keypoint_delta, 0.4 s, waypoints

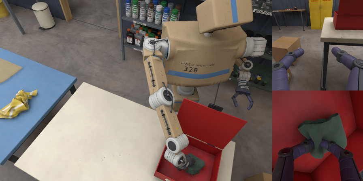R 288 992 233, 49 87 3, 81 -47 36, 3, tips 0 -11 143, 0 8 143. L 684 951 583, -29 17 -94, -96 -1 29, 58, tips 0 38 146, 0 -37 147. Base. Camera 1025, 1 80 60, 100 -1 0

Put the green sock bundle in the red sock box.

R496504499502499500495504497t500502499i500495498 L500500500496500501504500498t500501500i500499500 B500500500
